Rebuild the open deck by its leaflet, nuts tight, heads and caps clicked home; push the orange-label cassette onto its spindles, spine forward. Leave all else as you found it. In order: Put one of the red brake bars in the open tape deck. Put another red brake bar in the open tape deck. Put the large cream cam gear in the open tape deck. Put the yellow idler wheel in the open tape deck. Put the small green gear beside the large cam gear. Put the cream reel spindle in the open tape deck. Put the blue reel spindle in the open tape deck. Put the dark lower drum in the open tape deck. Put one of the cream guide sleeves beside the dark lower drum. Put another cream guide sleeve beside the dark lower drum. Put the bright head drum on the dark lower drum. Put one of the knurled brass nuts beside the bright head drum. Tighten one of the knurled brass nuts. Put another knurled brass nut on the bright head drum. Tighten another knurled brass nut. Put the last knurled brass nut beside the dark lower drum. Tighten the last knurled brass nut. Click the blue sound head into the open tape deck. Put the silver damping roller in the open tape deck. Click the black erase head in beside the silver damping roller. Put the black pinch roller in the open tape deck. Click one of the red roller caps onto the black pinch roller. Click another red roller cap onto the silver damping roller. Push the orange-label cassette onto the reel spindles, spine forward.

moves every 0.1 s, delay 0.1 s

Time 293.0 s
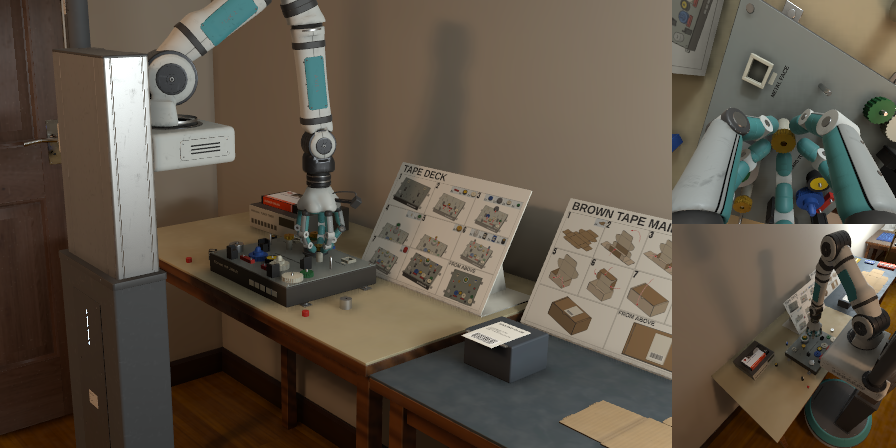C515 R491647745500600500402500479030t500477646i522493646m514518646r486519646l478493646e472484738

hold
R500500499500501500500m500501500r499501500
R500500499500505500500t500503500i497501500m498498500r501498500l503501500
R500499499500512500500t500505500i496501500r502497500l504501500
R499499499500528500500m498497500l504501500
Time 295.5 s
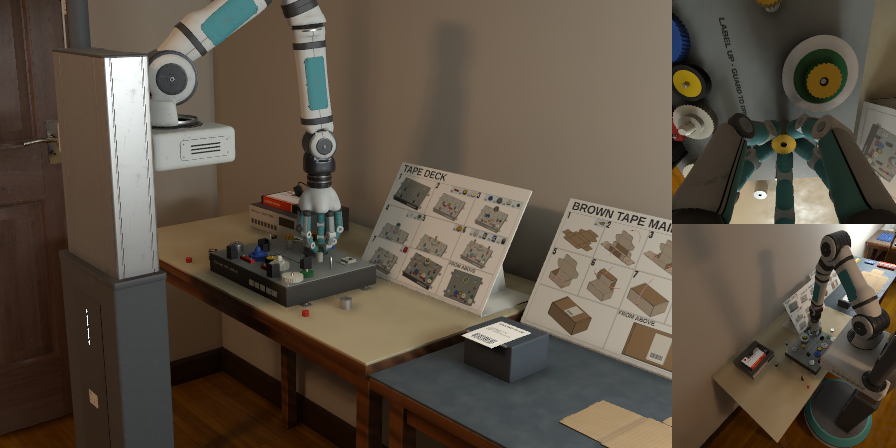C515 R491647745500600500590500456019t500483646i517495646m511514646r490515646l482496646e472484738

R499499499500552500500
R499499499500552500500
R499499499500552500500
R499498499500552500500
R499498499500552500500
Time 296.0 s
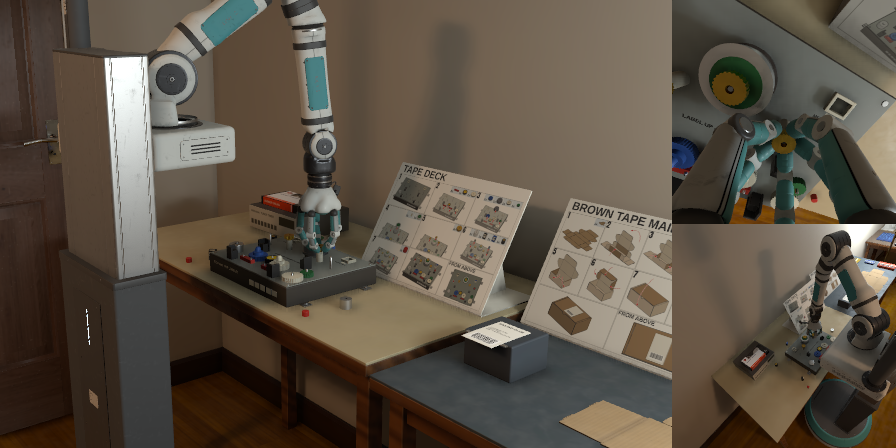C515 R491647745500600500512500401019t500482646i517495646m511514646r490515646l482496646e472485738

R499499499500552500500t500511495m491491494r504487494l513505493
R499499499500552500500
R498498500500552500500
R498499500500539500500
R499499499499517500500
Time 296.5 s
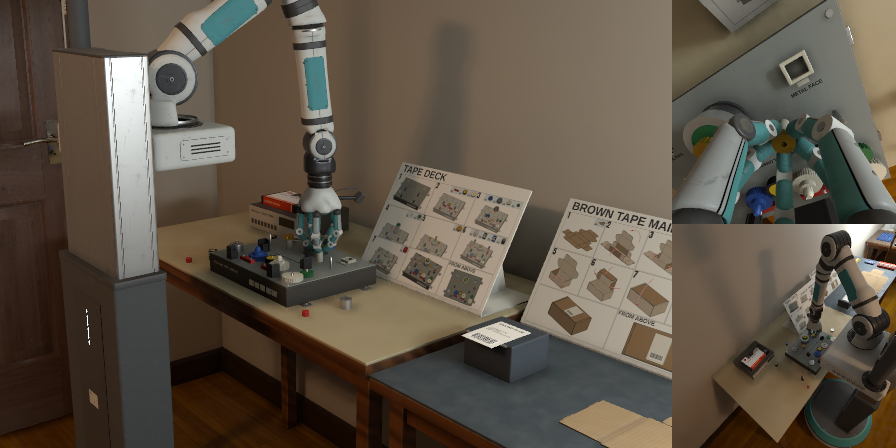C515 R491647745500600500423500436020t500483647i517495646m510514646r490515646l482496647e472484737

hold
R498499500500500500500
hold
hold
R499499500500499500500t500511494r505489494l513506493
